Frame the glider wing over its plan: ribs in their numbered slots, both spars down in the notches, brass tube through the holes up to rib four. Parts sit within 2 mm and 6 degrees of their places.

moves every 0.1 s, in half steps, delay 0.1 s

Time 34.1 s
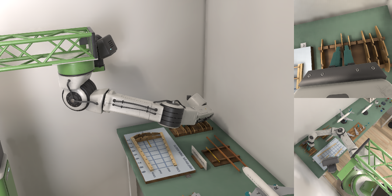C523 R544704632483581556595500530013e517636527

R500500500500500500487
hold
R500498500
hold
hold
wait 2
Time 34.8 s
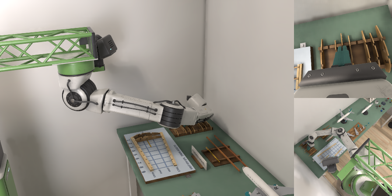C523 R544704632483581556595500530003e517636527

hold
R500476500
R500450500
R497424497500502500500
R492412492498508500500
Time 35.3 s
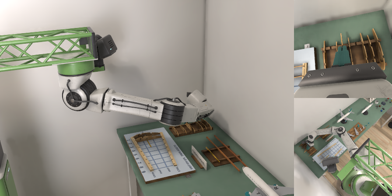C523 R544697632483581556596500529002e518633527

R480424476496526499500
R463452460491542498500
R455486451492550500500e493392456
R456512453494550501500e492386485
R460522454496546501500e491394506
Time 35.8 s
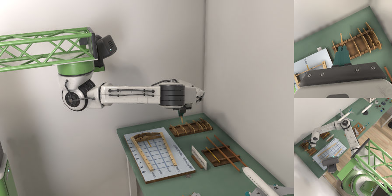C523 R536685623502584554600499498002e518610516

R464514461498538500500e490402525
R467510467499532502500
R468508471499530502500e489436531
R467508467499530502500e493474506
R464508463500534500500e499510478
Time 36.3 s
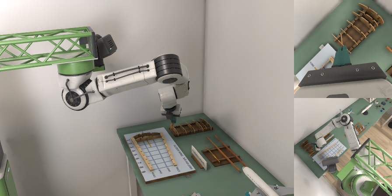C523 R526688613518585550594500466002e516585521

R463504458502540500500e501538454
R460502456503544497500e503554452
R451502444503552497500e502568456
R441502434505560495500e504578464
R438500424504564493500e505580480
